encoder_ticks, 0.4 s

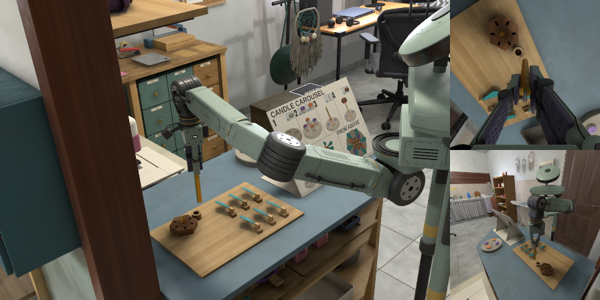R joints -43 114 84 77 68 101 -69, 788 16 178, 0 0 -100, 53 -85 0, 13. Torso joints 614. Base. Camera 271 1162 883, 31 -83 -46, -95 -31 -7
1553,3347,3003,2921,2817,3194,1266,13,614,0,0,2048

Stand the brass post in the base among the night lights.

1652,3379,3019,2955,2779,3173,1035,0,614,0,0,2048
